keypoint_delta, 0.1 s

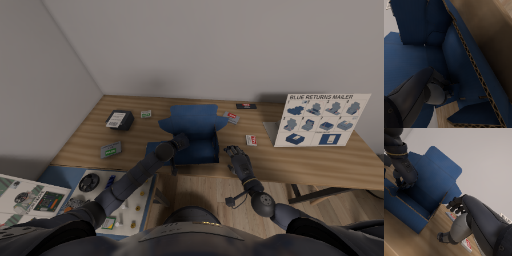R 170 564 258, -14 76 64, -19 -65 73, 66, tips 15 6 124, 21 88 125, 4 87 126, -13 88 121, -28 90 109. L -75 624 377, -33 76 56, -90 -9 -42, 0, tips 17 -43 124, 22 -56 126, 4 -51 125, -11 -48 120, -28 -50 110. Base. Head -1 52. Camera 664, 0 79 61, 100 0 0

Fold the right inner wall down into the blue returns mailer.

R472507497501494511513496503t500500500i500500500m500500500l500500500 L499509501499501497499501497t503463478i497523489m500512493r500503498l500500500 B500500500
